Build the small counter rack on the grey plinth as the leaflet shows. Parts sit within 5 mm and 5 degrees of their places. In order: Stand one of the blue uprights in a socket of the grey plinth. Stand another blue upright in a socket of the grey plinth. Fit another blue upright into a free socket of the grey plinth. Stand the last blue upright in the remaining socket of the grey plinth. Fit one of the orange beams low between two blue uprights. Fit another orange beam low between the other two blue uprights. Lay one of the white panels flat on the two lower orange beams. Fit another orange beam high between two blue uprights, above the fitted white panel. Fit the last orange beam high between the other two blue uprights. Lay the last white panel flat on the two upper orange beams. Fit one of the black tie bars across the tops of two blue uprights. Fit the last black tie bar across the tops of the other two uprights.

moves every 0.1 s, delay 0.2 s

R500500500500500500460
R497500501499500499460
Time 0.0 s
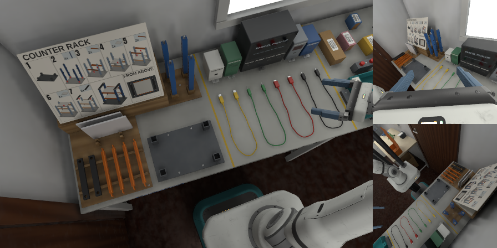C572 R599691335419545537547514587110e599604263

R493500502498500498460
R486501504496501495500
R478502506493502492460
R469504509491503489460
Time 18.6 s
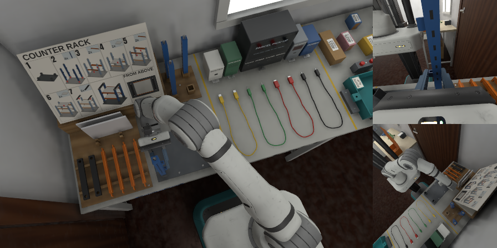C572 R478746285526536410404500472030e505653298

R500505500
R500505500
R500506500
R500506500
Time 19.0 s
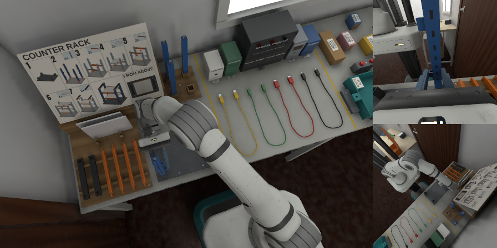C572 R478748285527536410404500472030e505655299

R500505500
R500505500
R500505500
R500505500
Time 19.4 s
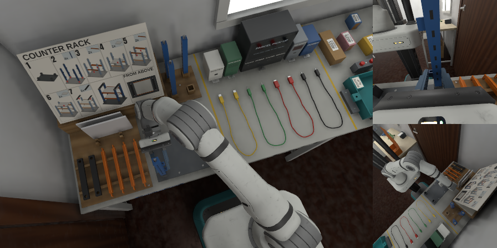C572 R478751285527536410404500472030e504657299

R500505500
R500505500
R500505500
R500504500
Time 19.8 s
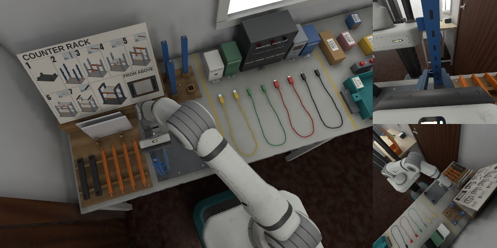C572 R477753285526536411404500472030e503659300

hold
hold
R500500500
hold
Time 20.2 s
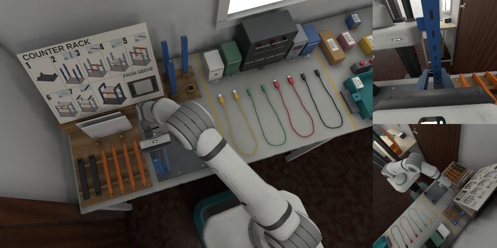C572 R477754285527536410404500472030e503660300

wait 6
R500500500500500500524
hold
hold
hold
hold
hold
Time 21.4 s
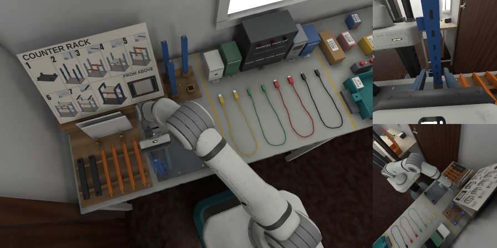C572 R477755285527536410404500472049e503660300

hold
hold
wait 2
R499498503
R498496507
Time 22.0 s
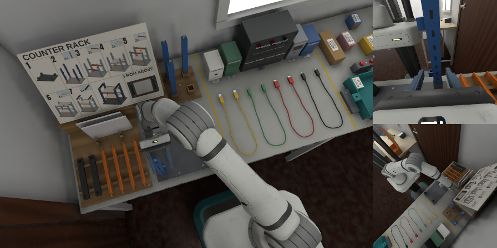C572 R477755285527536410404500472054e503660300

R498490513501502500500
R499483517501504500500
R503472520502508499500
R507463520503511498500
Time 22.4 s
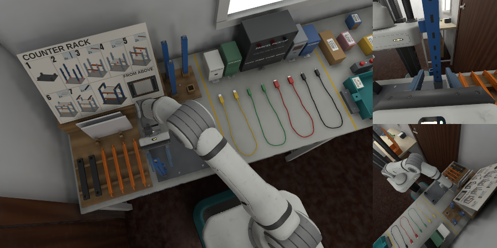C572 R477753288526536410404500473054e504660301

R512457519504514498500
R515456518505517498500
R516459522505518497500
R516463528504518497489
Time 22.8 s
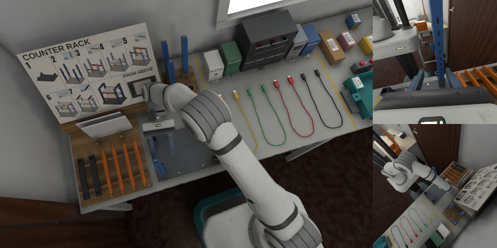C572 R479738297512540409401503488054e514648302

R516471536504518497500
R517476541505517497500
R518479544505517497500
R518480546505518498500
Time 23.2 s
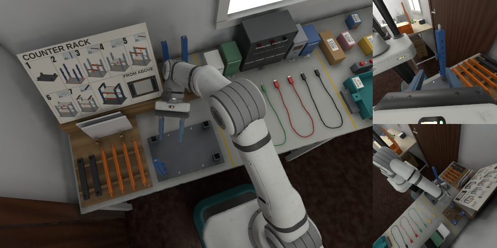C572 R486722309489546412401507515053e529634303

R519481547505518498500
R519481547505518497500
R518481547505518497500
R518482548505517498500
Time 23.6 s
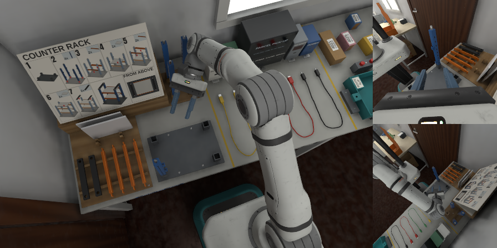C572 R494714329469553421409508541043e542630305

R517485550505517498500
R515489551505518497500
R512494553505518497500
R509497555505518498500
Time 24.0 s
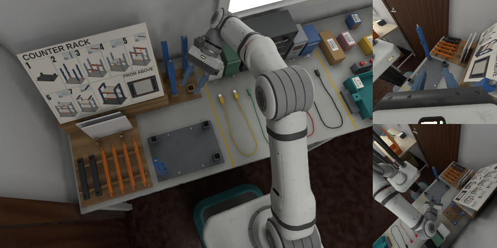C572 R502706350452560436423507564043e552630308

R508500557505518498500
R507501556505518497500
R505502554505518497500
R501504550505517498500
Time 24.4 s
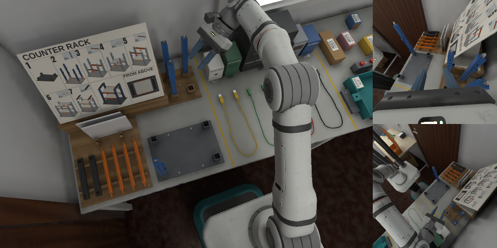C572 R506704373439565455443505582043e557635314

R494508542504514498500
R487511531503511499500
R485511518502507499500
R488508508502504499500
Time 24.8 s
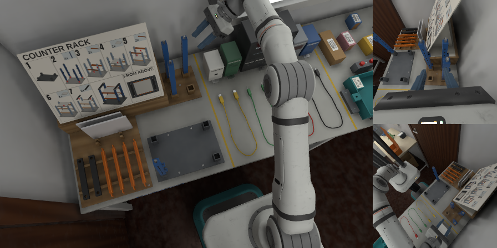C572 R507705395433570474465501594043e559644320

R493504503
hold
hold
hold
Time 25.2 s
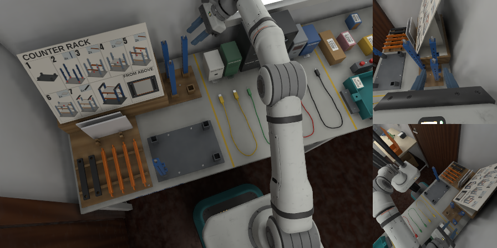C572 R502708400432571481471499596043e557648322

R497502498
R494506497
R488512496
R484516495500500501500
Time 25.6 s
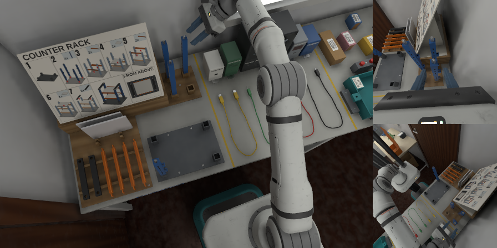C572 R501709400432571481472499596043e557648322

R482518494
R483517494
R487513496
R491509497
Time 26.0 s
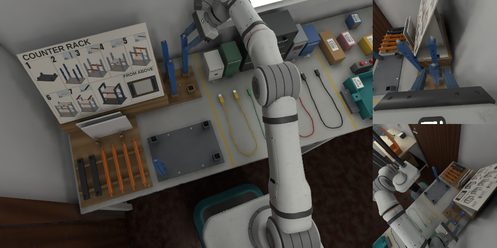C572 R495715398432570480471499596043e554649322

R496504499
hold
hold
R500499500500500500460
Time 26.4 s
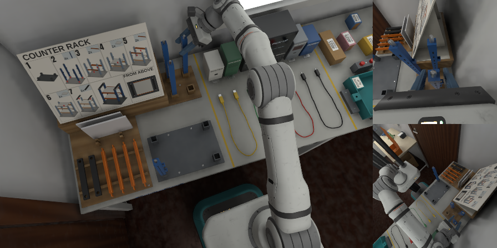C572 R491720397432571480471499596043e551650322

R500499500500500500460
R500500499500500500460
R501500499500500500463
hold
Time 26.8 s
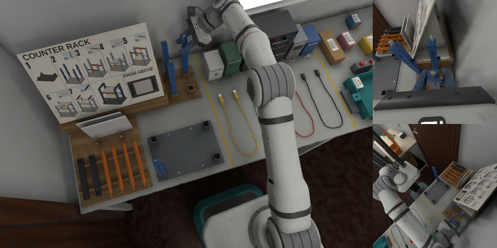C572 R491719397432571480471499596032e551650322

R500499500
hold
R500499500
hold
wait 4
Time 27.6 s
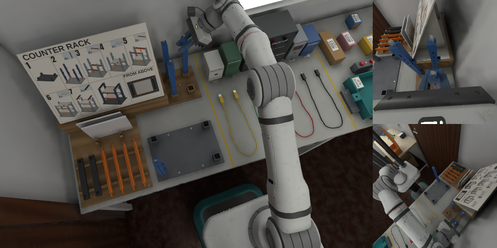C572 R491719397432571480471499596019e551650322

hold
R500494500
R500489500
R501481499
R501474499
R501469498499501500500
R501468496499503501500
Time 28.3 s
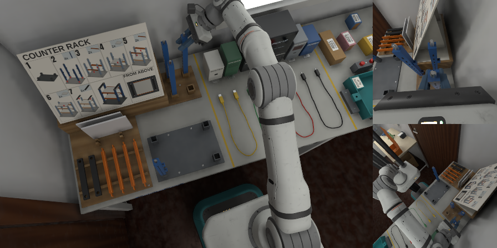C572 R491715397432570480472499596019e552648321

R502473492498506501500
R502479487496510502500
R503487482495514502500
R504493479494517502500
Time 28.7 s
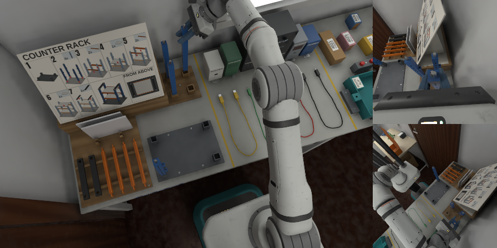C572 R492703395430570482476501597019e553641317

R505495477495518501500
R505495476495518500500
R505495476496518500500
R505496476497519500500
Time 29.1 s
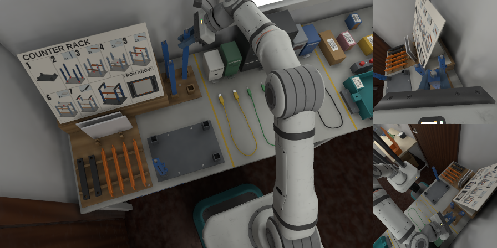C572 R493699387425566494499508600019e556626306

R504496475497519500500
R500496475497519499500
R493497474498519499500
R486499473499519499500
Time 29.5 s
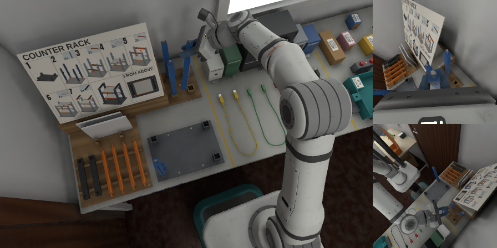C572 R495698376426566512527513595019e558613291

R482500470500519498500
R479500469500519498500
R476500467500519498500
R475501466501519497500
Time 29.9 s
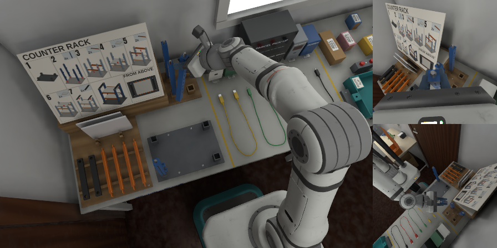C572 R490697365433567532553514583019e556605275

R475501465501518497500
R475501463501518497500
R475502462501519496500
R475504461501519496500
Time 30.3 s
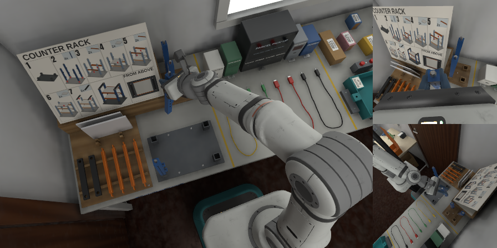C572 R480698350447569549575511565019e553600261

R478507461501517495500
R480507464502516496500
R484509472502513497500
R489511481501509498500
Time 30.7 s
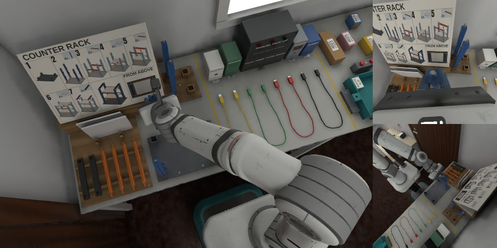C572 R470700333467571562590505543019e547600253

R494511491
R498508497500501500500
R500505499
hold
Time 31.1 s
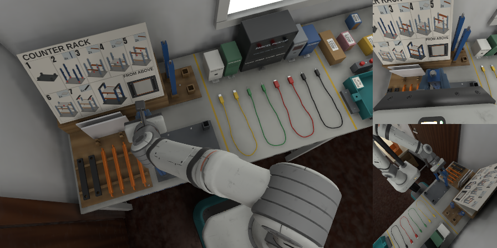C572 R465704324478570568596501530019e539602252

hold
hold
R500500501
R500502501
R500505501500501499500
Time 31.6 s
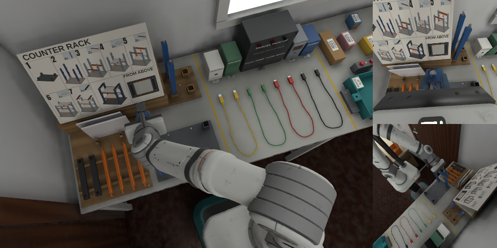C572 R465705324478570568596501530019e538602252

R501505501
R500505500
R500505499
R500506499
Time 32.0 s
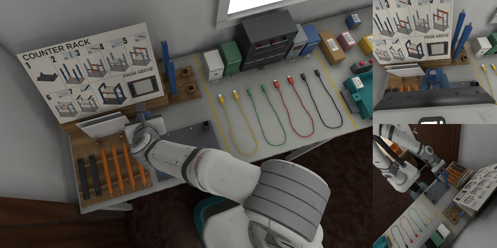C572 R465707324479571568596500529019e537603253

R500506500
R501505500
R501505500
R500505500
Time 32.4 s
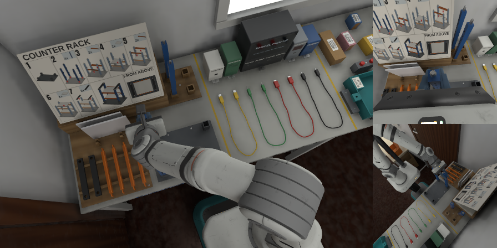C572 R465710324479571568596501529019e535604254

R500506500
R500506500
R500505499
R500505499
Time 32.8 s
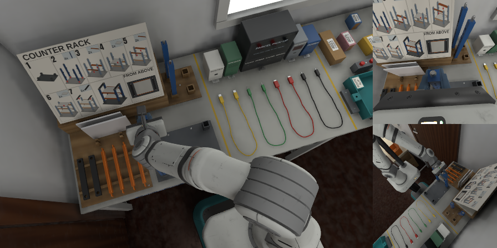C572 R465713324479571568596501529019e534604255

R500505500
R500505500
R501505500
R501506499
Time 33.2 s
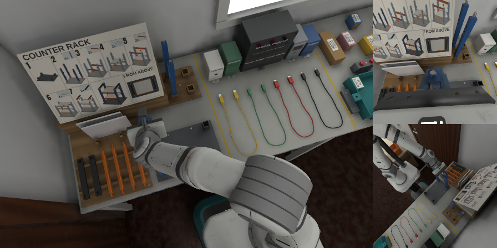C572 R464715324479570568596500529019e532605256

R500506500
R500505500
R500505500
R500504499
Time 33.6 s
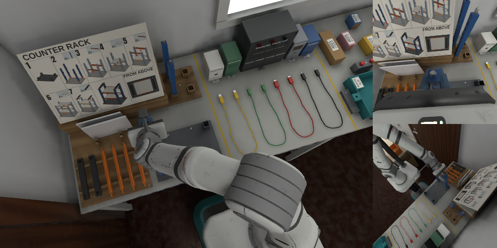C572 R464718324479570568596500529019e530606257

R500503500
hold
hold
hold
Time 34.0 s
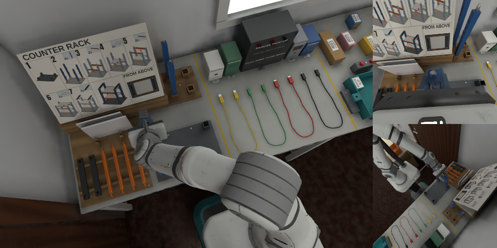C572 R464719324479570568596500529019e529607257

hold
hold
hold
R500500500
hold
hold
R500500500500500500524
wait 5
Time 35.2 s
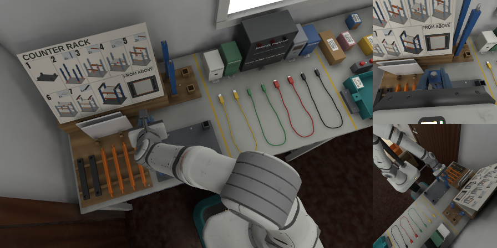C572 R464719324479571568596500529031e529607257

hold
hold
hold
hold
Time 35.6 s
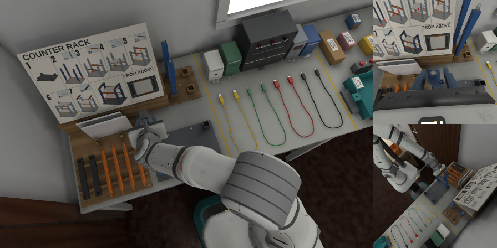C572 R464719324479571568596500529043e529607257

R501497497
R502492493
R504484487
R505477484501500500500
